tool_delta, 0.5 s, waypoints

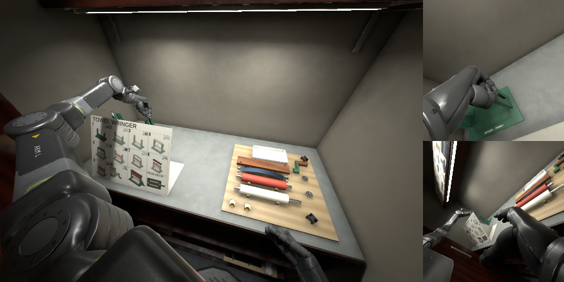R 137 409 73, -95 -6 32, 32 -3 95, 96, tips 15 -12 123, 21 106 124, 4 106 125, -13 107 122, -28 104 102. L -344 392 674, 14 99 -3, -26 0 -97, 0, tips 14 -43 121, 17 -55 123, 6 -45 68, -10 -41 61, -21 -40 55. Base. Head 34 40. Camera 591, 0 65 76, 100 0 0

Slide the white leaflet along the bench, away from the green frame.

R500499500500500500500 L508502466500500500518t500519503i497484503m500501504r500501504l500500504 B500500500
